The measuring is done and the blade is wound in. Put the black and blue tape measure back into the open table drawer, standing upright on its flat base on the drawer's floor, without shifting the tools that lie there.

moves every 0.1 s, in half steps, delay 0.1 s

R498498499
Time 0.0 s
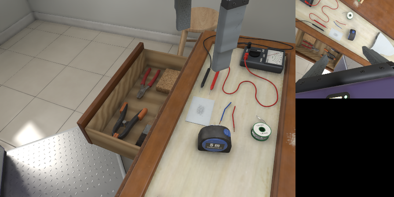C548 R516554321500600500533500406110e510503404

R502510496500504500500
R509528491500508500487
R517554484500516500500
R523578476500530500471
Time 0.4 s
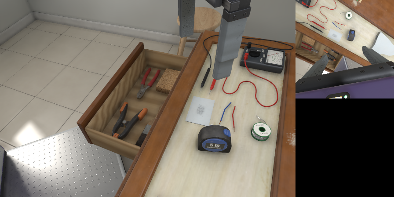C548 R517559319500600500529500404110e511505403

R526594473500540500500
R529600472498544499489
R527600475499542497500
R524598478499536497500
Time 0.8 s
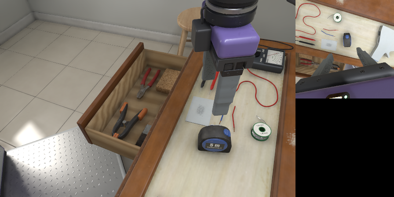C548 R523580313499600500500500400075e513517398

R518582482498524499500
R509560491500512500500
R502534496
R501510498499500497500
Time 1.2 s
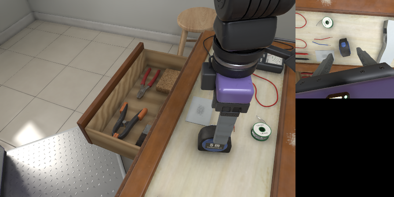C548 R526597310499600501484500401075e514527394

R500498500
hold
hold
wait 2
R497494501
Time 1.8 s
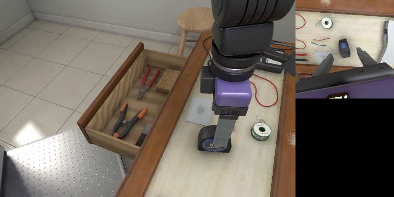C548 R526597310500600500484500401075e514528394

hold
hold
R500500500
R499516502
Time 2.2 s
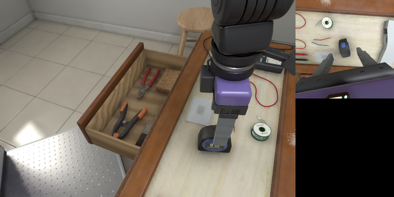C548 R526597310500600500484500401075e514528394

R497536501
R497550501
R500552500
R500542500
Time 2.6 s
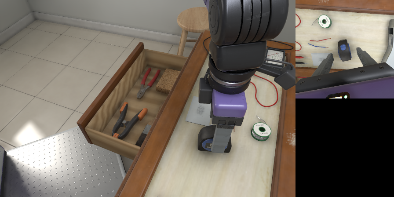C548 R526606310500600500484500401075e514532394

R500526500500500500460
R497512501500500500460
R499502502500500500460
R500498500500500500460
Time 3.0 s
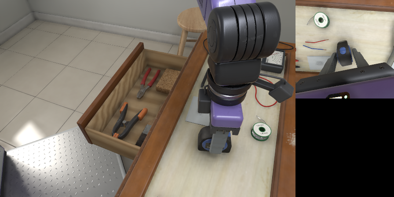C548 R526611310500600500484500401039e514535394

R500498500500500500466
hold
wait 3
R498474499e500494504
R496448505e501484507
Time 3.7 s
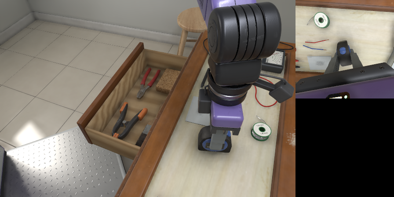C548 R526611310500600500484500401032e514535394

R484426528500488500500e499466535
R469422556500474500500
R456444583500464500500
R446472603500456500500
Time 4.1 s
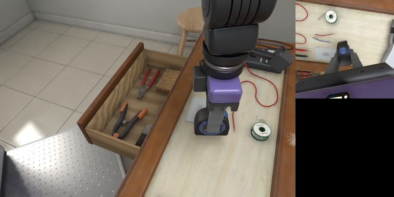C548 R523598316500600500494500400032e513529401

R440488611499448502500
R437494612501444503500e455510607
R438498610501442503500e447508605
R440498611501440503500e436504609
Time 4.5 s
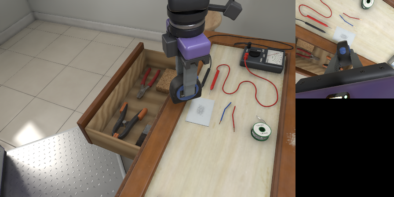C548 R511595339500600500530499405032e505529425

R439498613501440503500e425504610
R440502611502440501500e416510601
R442522605503444504500e407520595
R446546594502450505500
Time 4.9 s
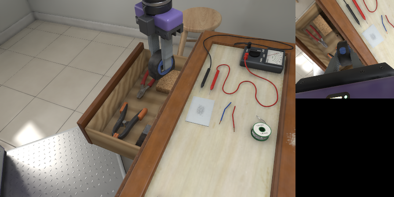C548 R498595364500600500569500427032e489530448

R459578571501456503500
R473600547500464500500
R484610523501480498500
R495606506
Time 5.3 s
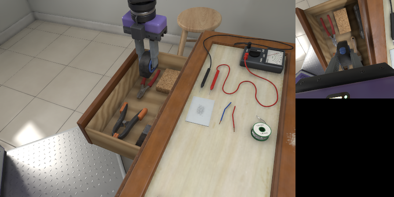C548 R489612380498600500589502454032e470541462

R500584500501498498500
R498556499e487538496
R498526499
hold
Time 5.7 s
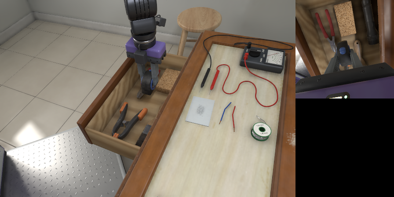C548 R489631381499600500590501457032e466552462

hold
hold
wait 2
R501496498
hold
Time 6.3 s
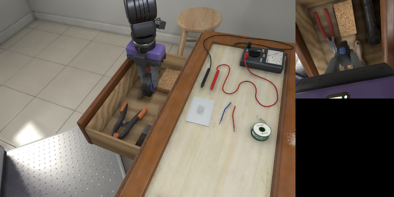C548 R489632381499600500590501457032e465553462

hold
hold
R499514497
R499532497501500498500
R501544498
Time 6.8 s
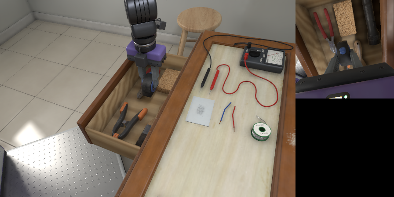C548 R489634380499600500590501457032e465554461

R500550500
R498544499
R498532499e488524497
R500520500e490518497
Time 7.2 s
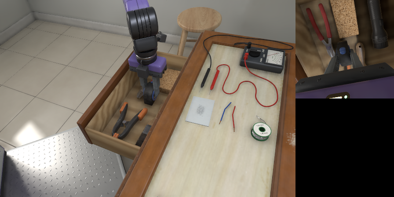C548 R489645380500600500590500457032e464559460

R500514500e496508500
hold
hold
R500512500501500498514
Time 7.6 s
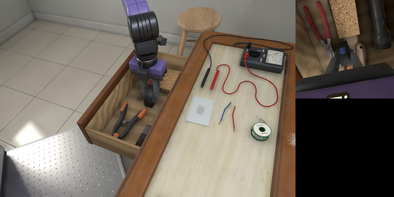C548 R489647380500600500590500457032e463561459

hold
hold
R499502497
R501492498
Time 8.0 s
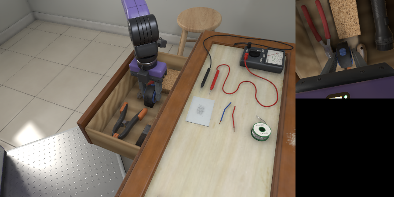C548 R489649380500600500590500457046e463562459

R501474498
R498452499500500500505
R498422499
R500398500500500500540e514450511
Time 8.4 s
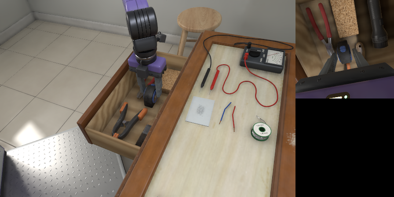C548 R489642380500600500590500457051e464559460

R500390500500500500540e514446511
R498394499500500500538e515446510
R498414499501500503500
R498442499500500504500
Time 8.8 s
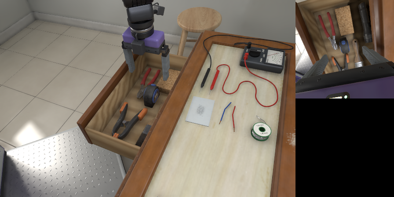C548 R489619380501600500590499457110e467548462

R498470499
hold
hold
hold
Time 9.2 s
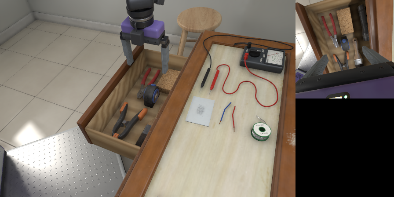C548 R489614380499600500590501457110e469543463

hold
hold
hold
hold
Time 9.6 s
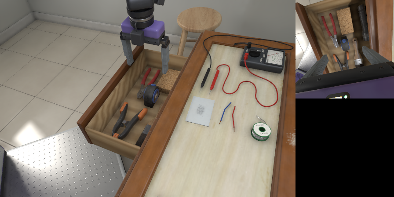C548 R489614380499600500590501457110e469543463

hold
hold
hold
hold
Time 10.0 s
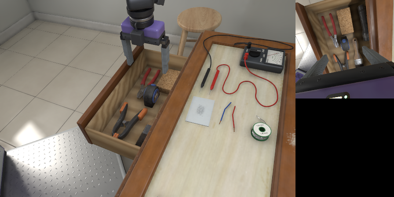C548 R489614380499600500590501457110e469543463

done
